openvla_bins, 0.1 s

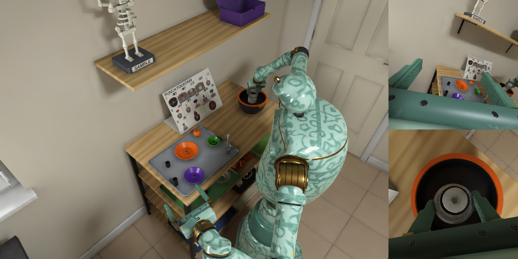R 414 -267 1891, -2 40 92, 99 -12 8, 68. L -37 229 901, -48 -54 69, 85 -49 21, 110. Base. Camera 1289, -4 -72 -70

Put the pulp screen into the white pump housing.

128 129 129 128 128 128 148 128 128 128 128 128 128 255 128 128 128
